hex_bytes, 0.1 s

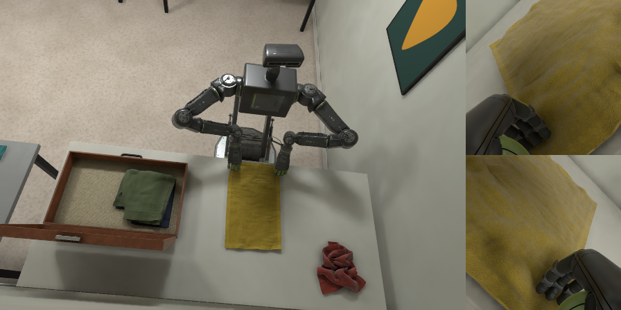R 169 1499 672, -1 100 -1, 9 0 -100, 34, tips 15 22 124, 21 71 125, 4 71 125, -13 71 121, -28 72 109. L 403 1499 652, 0 100 0, 20 0 98, 33, tips 15 -23 124, 21 -71 125, 4 -70 125, -13 -71 122, -28 -73 109. Base. Camera 1516, 9 90 44, 99 -10 0

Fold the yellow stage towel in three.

800800800800800800B938008138008007E98018007E97FF8007E680080C7DF8007FF7FF80B800800800B7E8008008008008158008008117FF80081F8007FF821800800800800
